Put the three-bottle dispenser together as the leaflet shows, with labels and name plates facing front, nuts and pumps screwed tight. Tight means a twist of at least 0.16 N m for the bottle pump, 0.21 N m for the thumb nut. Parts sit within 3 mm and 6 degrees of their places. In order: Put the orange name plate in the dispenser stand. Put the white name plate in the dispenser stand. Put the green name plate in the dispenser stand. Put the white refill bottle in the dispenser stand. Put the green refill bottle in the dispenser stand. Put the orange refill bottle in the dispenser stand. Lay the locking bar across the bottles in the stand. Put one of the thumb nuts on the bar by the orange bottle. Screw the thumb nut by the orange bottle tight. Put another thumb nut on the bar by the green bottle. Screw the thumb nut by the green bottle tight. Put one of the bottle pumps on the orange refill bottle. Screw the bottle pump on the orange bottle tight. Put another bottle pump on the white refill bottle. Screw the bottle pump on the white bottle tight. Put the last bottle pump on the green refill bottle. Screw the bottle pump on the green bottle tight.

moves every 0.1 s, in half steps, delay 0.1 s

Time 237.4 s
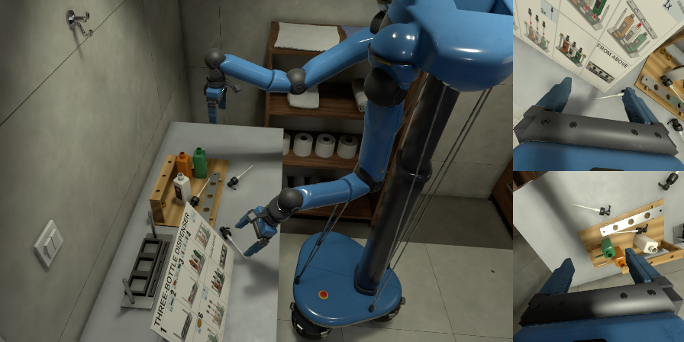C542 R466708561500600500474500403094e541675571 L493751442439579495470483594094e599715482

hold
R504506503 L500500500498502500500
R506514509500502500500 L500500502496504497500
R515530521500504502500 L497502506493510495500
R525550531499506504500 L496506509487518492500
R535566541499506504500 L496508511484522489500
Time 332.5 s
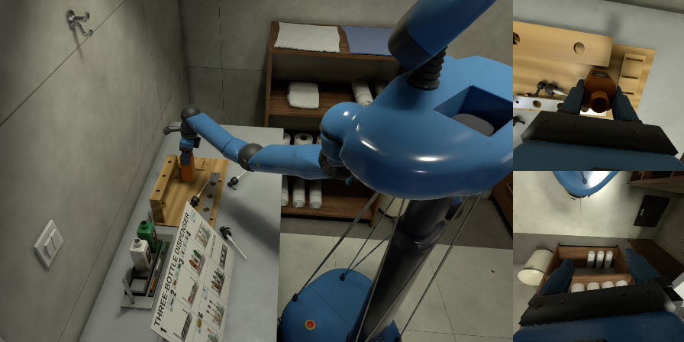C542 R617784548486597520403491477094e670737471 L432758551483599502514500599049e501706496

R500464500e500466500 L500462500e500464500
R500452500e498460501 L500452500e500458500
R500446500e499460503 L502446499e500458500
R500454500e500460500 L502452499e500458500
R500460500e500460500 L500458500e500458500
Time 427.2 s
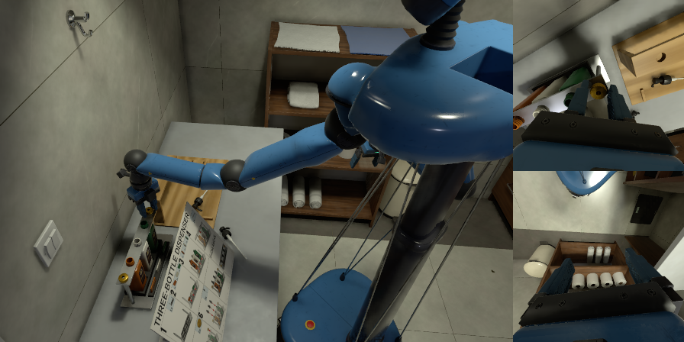C542 R617758548486597520403491477094e670711471 L410751472500600500564500577036e489691457

L500498500501478502500
hold
L500500500500500500478
hold
hold
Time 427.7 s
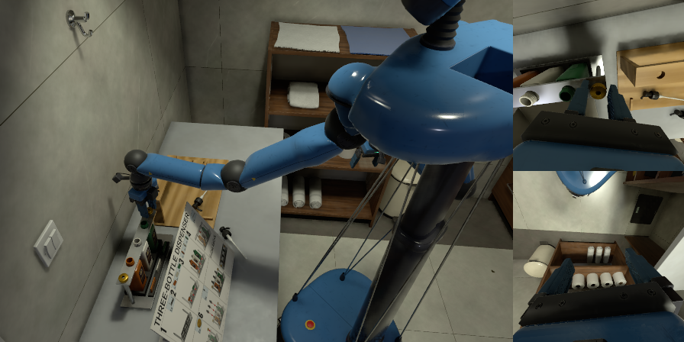C542 R617758548486597520403491477094e670711471 L410751472499600500540500592036e489692457

hold
hold
hold
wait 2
L502498499500548500500
L502498499500594500500
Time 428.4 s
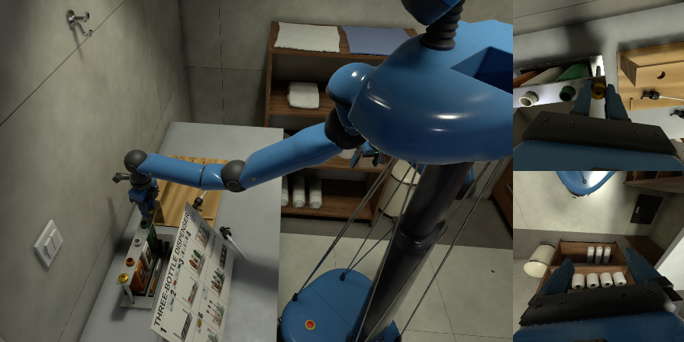C542 R617758548486597520403491477094e670711471 L410751472499600500545500589027e489691457

L502498499499606498500
L500498500499608498500
L500498500500608500500
L500498500500608500500
L500498500500608500500
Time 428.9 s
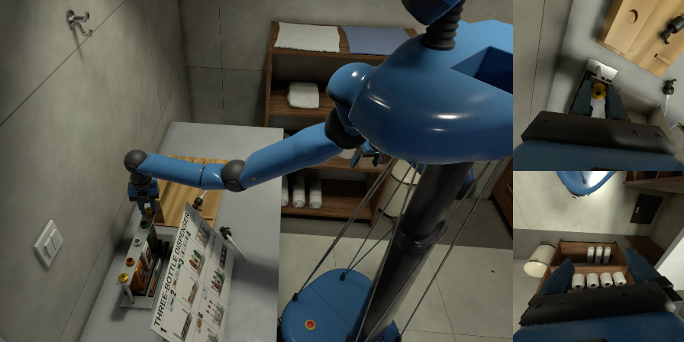C542 R617758548486597520403491477094e670711471 L410751472500600500598500518027e489691457

L499498498500610500500
L499498498500610500500
L499498498498608501500
L497498499498608501500
L498498501500608500500
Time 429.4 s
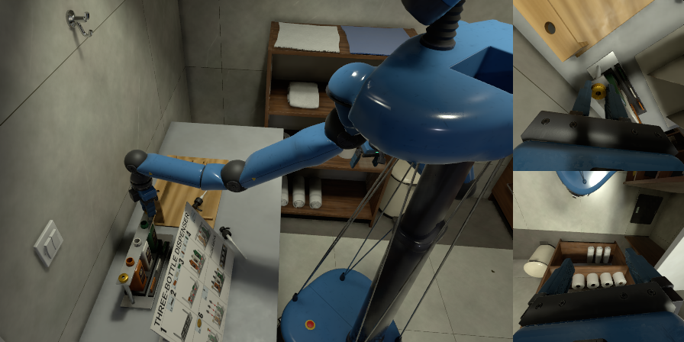C542 R617758548486597520403491477094e670711471 L410751472500600500557500418027e489692457

L497498499500608500500
L497498499500608500500
L498498501500608500500
L498498501498608501500
L498500501498608501500
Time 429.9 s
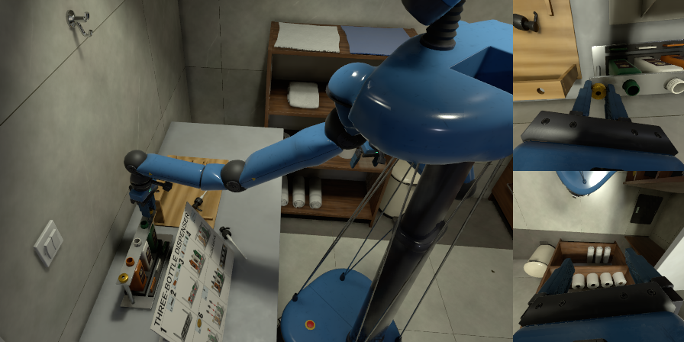C542 R617758548486597520403491477094e670711471 L411751472500600500458500409027e489691456

L498500501500610500500
L498500501500610500500
L498500501500608500500
L499500503500608500500
L499500503500608500500
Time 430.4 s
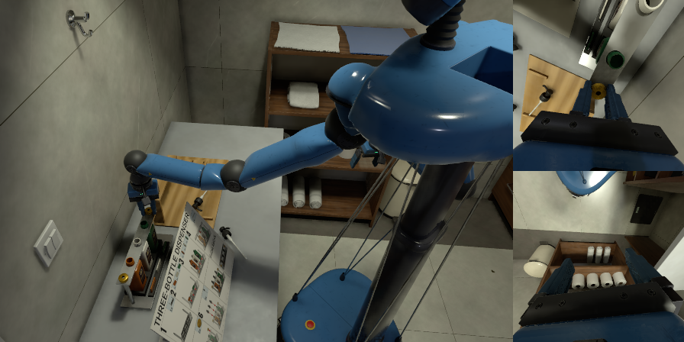C542 R617758548486597520403491477094e670711471 L410751471500600500402500480027e489691456

L499500503500608500500
L499500503500608500500
L501500502500610500500
L501500502500610500500
L501500502500608500500
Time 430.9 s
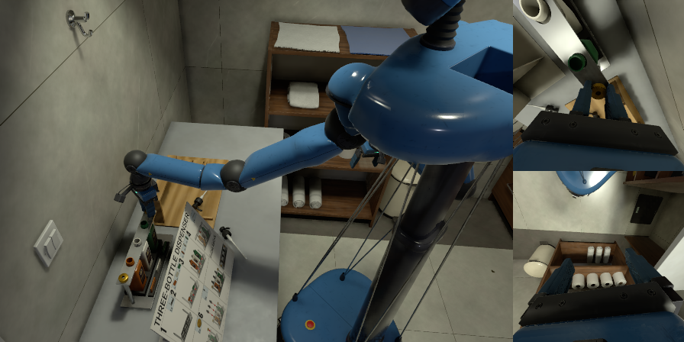C542 R617758548486597520403491477094e670711471 L410751472500600500442500581027e489691456

L501500502500600500510
L501500502500562500509
L501500502500522500500
hold
L500498500500492500500
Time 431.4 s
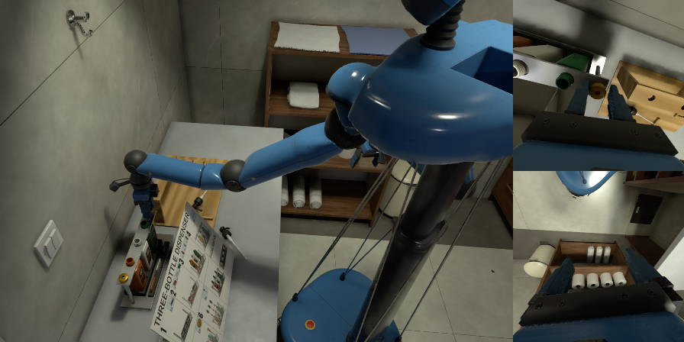C542 R617758548486597520403491478094e670711471 L410751472500600500497500600037e489691457

L499498498500452500500
L499498498500412500500
L502500499500394500500
L502500499500392500500
L500500500500392500500
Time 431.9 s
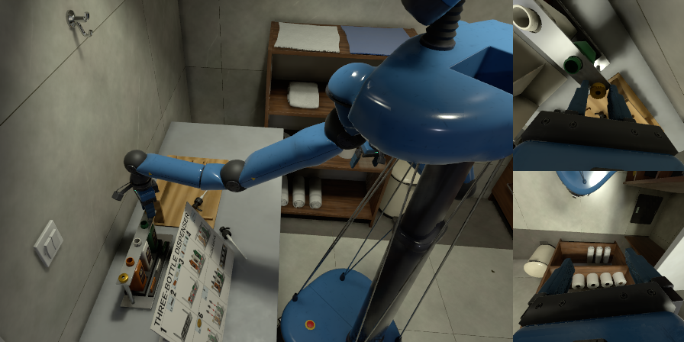C542 R617758548486597520403491477094e670711471 L410751472500600500436500577036e489691457

L500500500500392500500
L500498500500392500500
L500498500500392500500
L500500500500392500500
L500500500500392500500
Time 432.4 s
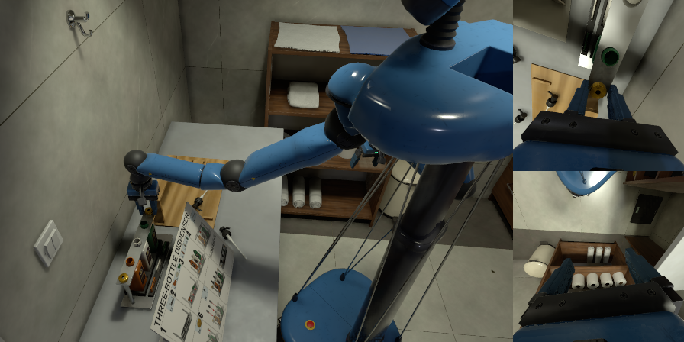C542 R617758548486597520403491477094e670711471 L410751472500600500401500484036e489691457

L500498500500392500500
L500498500501392502500
L500500500501392502500
L502500499500390500500
L502500499502390499500
